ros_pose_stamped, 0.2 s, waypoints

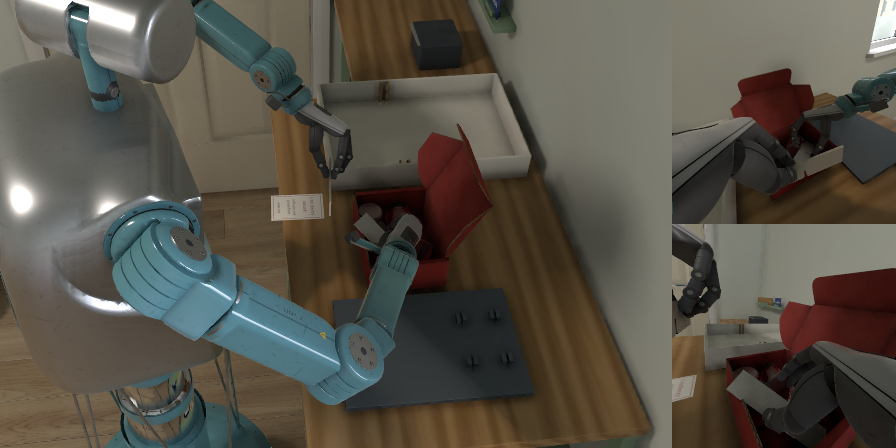R 506 40 873, -6 63 -78, 90 37 22, 43, tips 15 18 124, 21 76 125, 4 76 125. L 429 152 977, -18 -49 -86, -94 33 1, 0, tips 15 -40 123, 20 -53 126, 4 -54 125. Base. Camera -10 -899 2049, 27 63 -73, 92 -38 1
right_pose: {position: {x: 0.5060, y: 0.0397, z: 0.8731}, orientation: {x: -0.495, y: -0.802, z: -0.265, w: 0.203}}
right_gripper: {position: 0.0433}
right_thumb: {thumb_x: 0.0153, thumb_y: 0.0176, thumb_z: 0.1241}
right_index: {index_x: 0.0211, index_y: 0.0757, index_z: 0.1251}
right_middle: {middle_x: 0.0039, middle_y: 0.0761, middle_z: 0.1249}
left_pose: {position: {x: 0.4291, y: 0.1522, z: 0.9775}, orientation: {x: 0.559, y: -0.785, z: 0.151, w: 0.222}}
left_gripper: {position: 0.0000}
left_thumb: {thumb_x: 0.0148, thumb_y: -0.0401, thumb_z: 0.1234}
left_index: {index_x: 0.0204, index_y: -0.0527, index_z: 0.1258}
left_middle: {middle_x: 0.0043, middle_y: -0.0540, middle_z: 0.1247}
base: {forward: 0.0000, left: 0.0000, turn_left: 0.000}

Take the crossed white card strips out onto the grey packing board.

right_pose: {position: {x: 0.5048, y: 0.0445, z: 0.8621}, orientation: {x: -0.495, y: -0.802, z: -0.265, w: 0.203}}
right_gripper: {position: 0.0430}
right_thumb: {thumb_x: 0.0154, thumb_y: 0.0175, thumb_z: 0.1241}
right_index: {index_x: 0.0211, index_y: 0.0751, index_z: 0.1251}
right_middle: {middle_x: 0.0038, middle_y: 0.0760, middle_z: 0.1250}
left_pose: {position: {x: 0.4292, y: 0.1522, z: 0.9775}, orientation: {x: 0.559, y: -0.785, z: 0.151, w: 0.222}}
left_thumb: {thumb_x: 0.0162, thumb_y: -0.0510, thumb_z: 0.1195}
left_index: {index_x: 0.0198, index_y: -0.0424, index_z: 0.1217}
left_middle: {middle_x: 0.0040, middle_y: -0.0495, middle_z: 0.1223}
base: {forward: 0.0000, left: 0.0002, turn_left: 0.000}
